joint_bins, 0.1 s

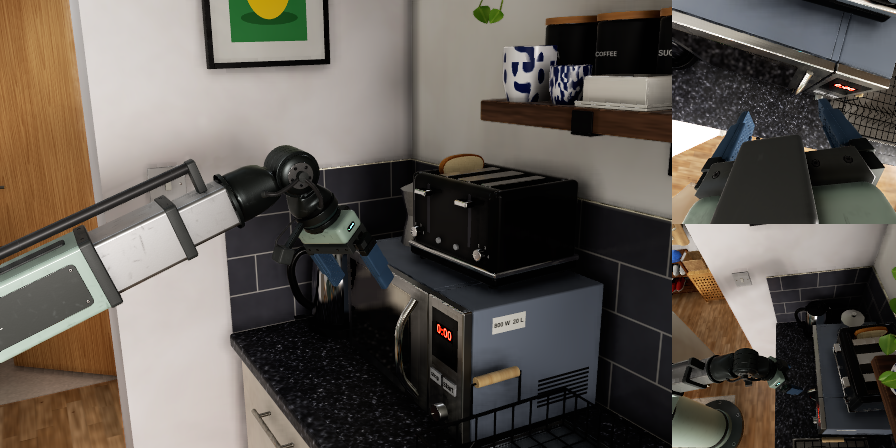R joints 83 109 93 55 4 -78 -25, 157 -717 250, 13 -51 -85, -85 -50 17, 94. Camera -796 -386 599, 93 -29 -25, -30 -95 -3

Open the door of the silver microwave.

128 125 123 124 125 138 141 255
